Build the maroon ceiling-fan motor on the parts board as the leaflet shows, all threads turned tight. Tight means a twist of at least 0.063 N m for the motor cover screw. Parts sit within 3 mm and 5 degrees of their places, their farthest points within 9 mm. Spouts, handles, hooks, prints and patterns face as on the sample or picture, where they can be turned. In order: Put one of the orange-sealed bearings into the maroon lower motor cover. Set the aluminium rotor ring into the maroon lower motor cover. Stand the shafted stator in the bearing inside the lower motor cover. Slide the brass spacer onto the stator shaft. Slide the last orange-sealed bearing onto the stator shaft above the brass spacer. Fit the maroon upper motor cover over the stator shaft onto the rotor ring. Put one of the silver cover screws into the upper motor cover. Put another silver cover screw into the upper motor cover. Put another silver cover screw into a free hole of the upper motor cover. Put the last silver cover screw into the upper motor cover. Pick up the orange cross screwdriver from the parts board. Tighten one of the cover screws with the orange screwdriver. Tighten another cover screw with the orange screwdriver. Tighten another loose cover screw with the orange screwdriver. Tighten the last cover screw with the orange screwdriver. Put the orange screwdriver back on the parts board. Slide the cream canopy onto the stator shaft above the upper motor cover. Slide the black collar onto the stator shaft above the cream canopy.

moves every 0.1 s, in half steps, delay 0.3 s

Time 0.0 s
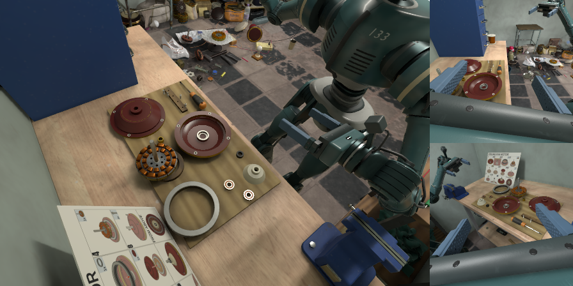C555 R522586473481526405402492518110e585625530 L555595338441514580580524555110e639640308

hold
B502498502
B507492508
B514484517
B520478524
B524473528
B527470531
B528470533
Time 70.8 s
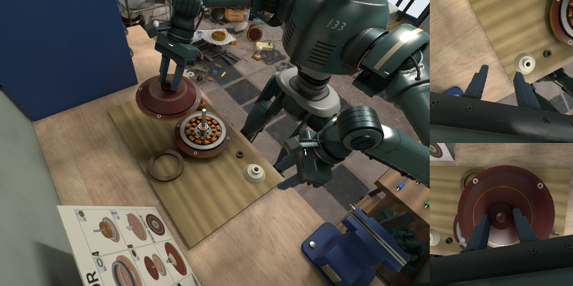C555 R475614379474591467422501562039e482591467 L548622312466594502508500600044e637596301

R564536478e505490474
R537564488500502500500e503514490
R517562496
R506544499
R500522500
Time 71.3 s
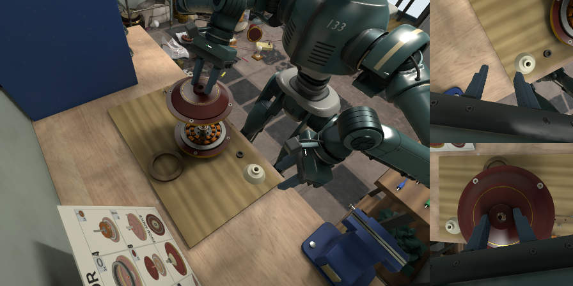C555 R498611371473591468424500565039e484586453 L548622312466594502508500600044e637597301

R500508500
hold
hold
hold
R502506500498500500500
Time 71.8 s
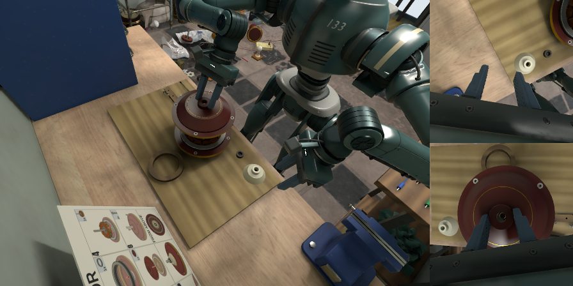C555 R500622370473591468424500565039e484591453 L548622312466594502508500600044e637596301

R502512500
R500512502498502500500
R500508500
R502508500
R502506500
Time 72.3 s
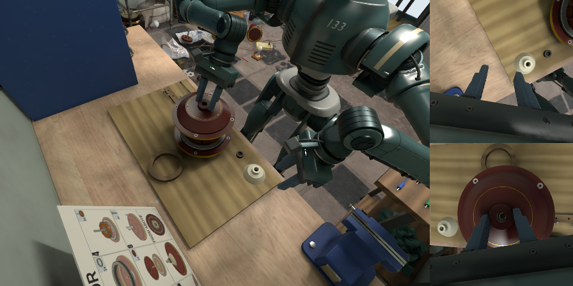C555 R500624370473591467424501565039e484592454 L548622312466594502508500600044e637596301

hold
hold
hold
R500516502
R500534500
R500544500
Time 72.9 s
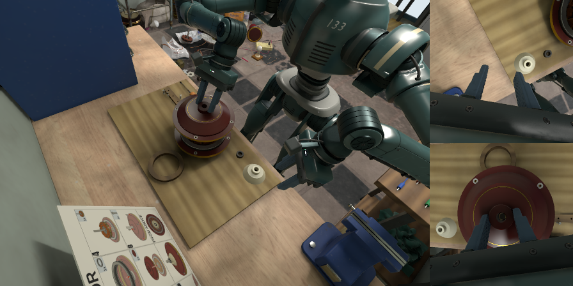C555 R500626370473591467425502566039e484593454 L548622312466594502508500600044e637596301

R500546500
R502550502
R502546500
R500538500
R500528500
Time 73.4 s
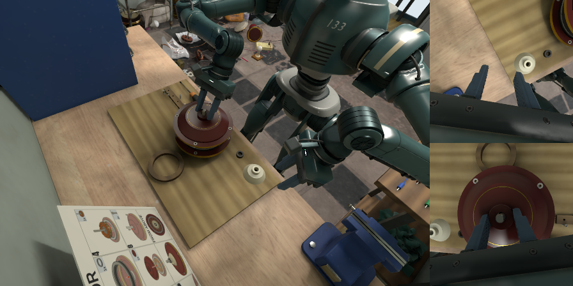C555 R500636370473591467425501566039e485598456 L548622312466594502508500600044e637596301

R502522500
R502522500
R502532502
R502542502
R500546502
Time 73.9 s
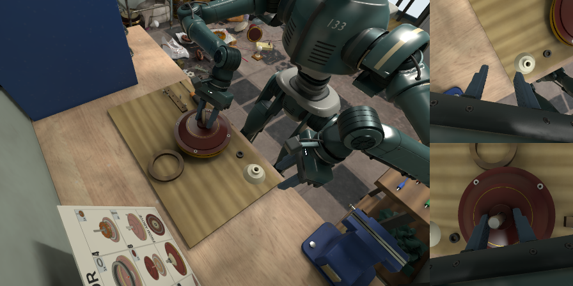C555 R500645370472590466425501566039e486603457 L548622312466594502508500600044e637596301

R500552502
hold
hold
R500526502
R500508502
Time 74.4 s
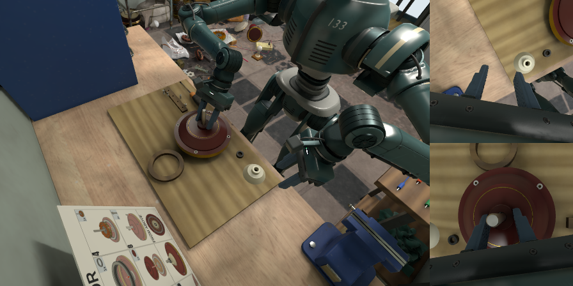C555 R500646370470588464425502566039e486605458 L549622313466594502508501600044e637596301

R500502500505500494500
R500502500502502496500
hold
hold
hold
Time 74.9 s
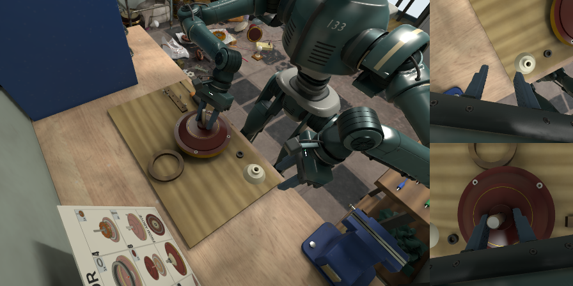C555 R500646370472590467425501566039e486604457 L548623312466594502508500600044e637597301

R500502500500504498500
hold
hold
hold
hold
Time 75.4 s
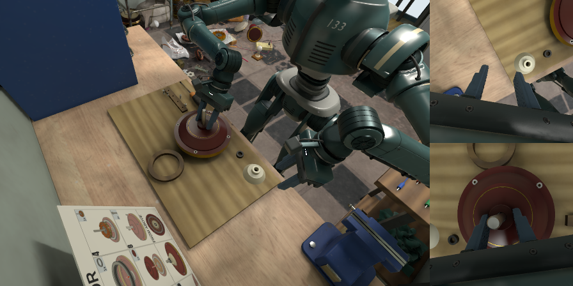C555 R500646370471590468426501567039e486604456 L548622312466594502508500600044e637596301

R500498500500500500500
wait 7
R500500500500500500510
R500502500500500498508
R500502500500502498500
hold
R500502500
hold
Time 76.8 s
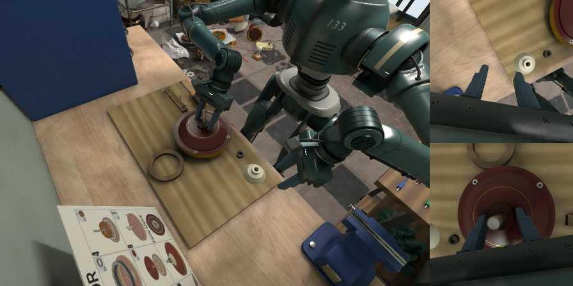C555 R500646370472590468426501568047e486604456 L548622312466594502508500600044e637596301

hold
R502498502
R505486507
R511472515502500498500
R520466542507502493500
R521470570511506489477
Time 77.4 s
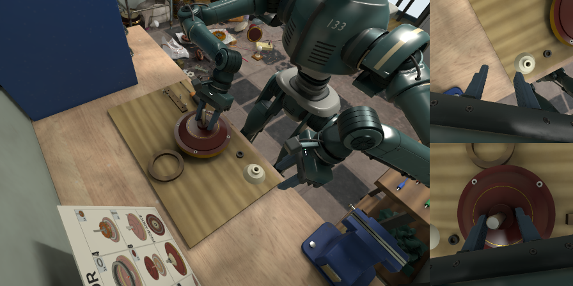C555 R501646370472590468427501568047e486604456 L548622312466594502508500600044e637596301

R500486584513506487500
R472500586513506487500
R450514578513506487500
R439524568513506487500
R436536562513506487500
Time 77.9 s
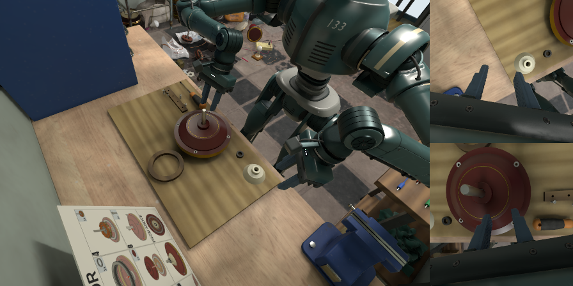C555 R503639386479595476430502571029e484601464 L548622312466594502508500600044e637596301

R440546554511506489500
R454556542511504491500
R469558529509504493500
R485548515507504495500
R495532506504502496500
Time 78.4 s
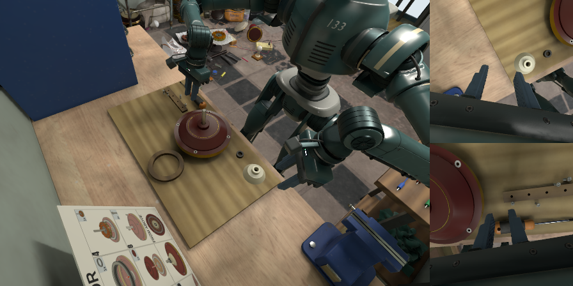C555 R486649404489599488434501575024e485601484 L548622312466594502508500600044e637596301

R500518500
R500508500
R500502500
hold
hold
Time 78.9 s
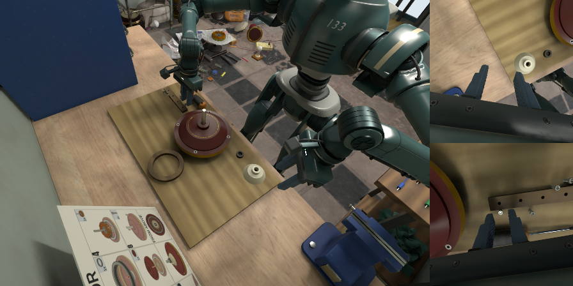C555 R484659407493599493435501576024e486605486 L548622312466594502508500600044e637596301

R500506500
R502512500
R502514500
R502510500
R502506500
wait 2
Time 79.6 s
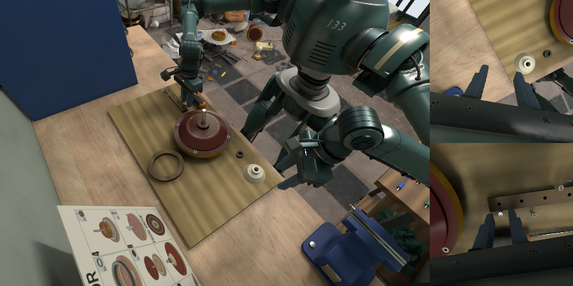C555 R484661407492599493435500576024e487606486 L548622312466594502508500600044e637596301

R500500500500500500483
hold
hold
hold
hold
hold
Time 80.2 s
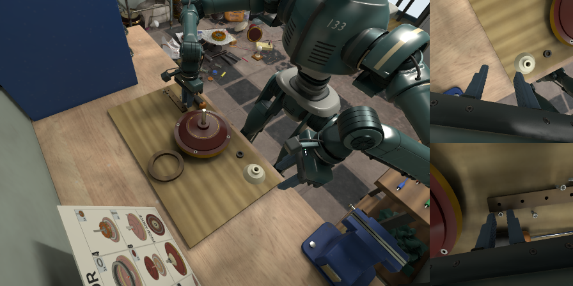C555 R484662407492599493435500576014e487606486 L548622312466594502508500600044e637596301

R500500500500500500497
hold
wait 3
R500480500500498500500
R504460498500492500500
R519450490502480500500
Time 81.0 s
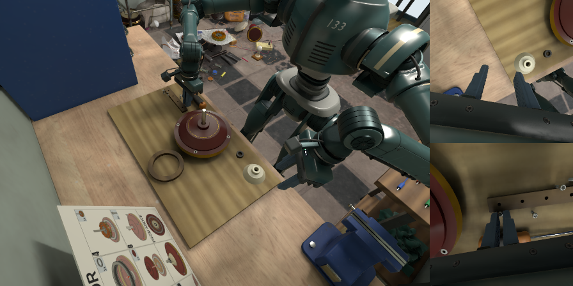C555 R484662407492599493435500576007e487606486 L548622312466594502508500600044e637596301

R536450477500470500500
R549458471500466500500e491484469
R555468467500464500500e492486461
R555474467500464500500e492488461
R553480469500464500500e494492459
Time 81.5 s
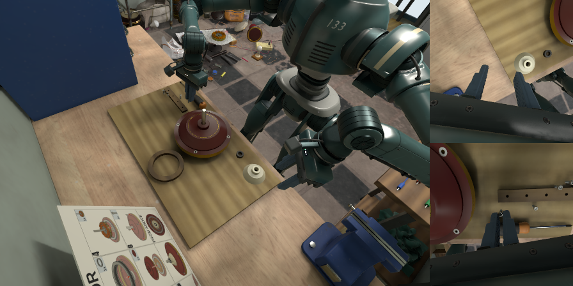C555 R488652404493599492425500566007e485603483 L548622312466594502508500600044e637596301

R547494472500466500500e497500466
R536506477500468500500e501506472
R523516486500476498500e504514482
R511522493500484498500e503512494
R502516496
